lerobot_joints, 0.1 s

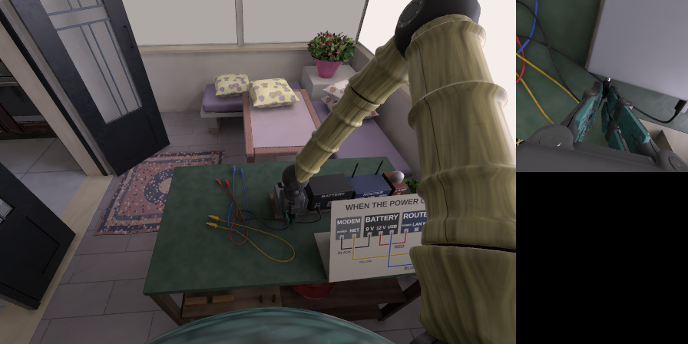R joints 118 22 14 115 96 22 -107, 621 -246 68, 1 0 -100, -5 -100 0, 11. Torso joints 760. Base. Head -12 45. Camera 130 -18 850, 69 -15 -71, -21 -98 0
{"j1.pos": 117.6, "j2.pos": 21.9, "j3.pos": 13.8, "j4.pos": 114.6, "j5.pos": 96.0, "j6.pos": 22.4, "j7.pos": -106.7, "grip.pos": 10, "t1.pos": 759.6, "forward.pos": 0.0, "left.pos": 0.0, "turn_left.pos": 0.0, "pan.pos": -12.1, "tilt.pos": 45.1}

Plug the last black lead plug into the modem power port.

{"j1.pos": 117.4, "j2.pos": 22.2, "j3.pos": 14.2, "j4.pos": 114.1, "j5.pos": 96.7, "j6.pos": 22.8, "j7.pos": -107.6, "grip.pos": 0, "t1.pos": 759.6, "forward.pos": 0.0, "left.pos": 0.0, "turn_left.pos": 0.0, "pan.pos": -12.1, "tilt.pos": 45.1}
